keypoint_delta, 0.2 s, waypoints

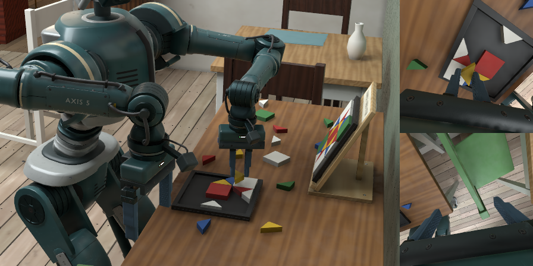R -75 598 967, 0 100 0, -42 0 -91, 110. L 116 753 1435, 0 100 0, -100 0 -2, 24. Base. Camera 818, 1 41 91, 100 -2 0

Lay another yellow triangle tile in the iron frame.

L490511471506499509495499488 B500500500
